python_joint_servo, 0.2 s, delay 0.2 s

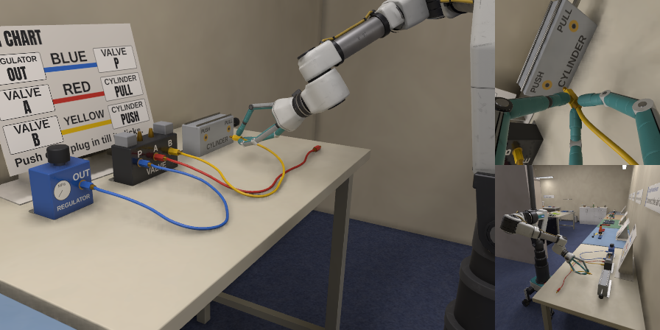R joints 104 46 -124 113 -162 53 101, 697 -187 59, 84 6 -54, -54 -3 -84, 11, tips 0 -17 200, 9 2 197, -8 2 197. Torso joints 313. Base. Camera -113 733 392, 62 -72 -31, -75 -66 1
arm.servo_j([1.816, 0.803, -2.158, 1.969, -2.819, 0.926, 1.765])
arm.gripper.move(0.011)
arm.move_thumb(0.000, -0.017, 0.200)
arm.move_index(0.009, 0.002, 0.197)
arm.move_middle(-0.008, 0.002, 0.197)
torso.move(0.313)
base.move(0.000, 0.000, 0.000)

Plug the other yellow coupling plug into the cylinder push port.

arm.servo_j([1.737, 0.775, -2.079, 1.823, -2.827, 0.770, 1.654])
arm.gripper.move(0.008)
arm.move_thumb(0.000, -0.015, 0.200)
arm.move_index(-0.007, -0.001, 0.191)
arm.move_middle(0.007, -0.001, 0.191)
torso.move(0.314)
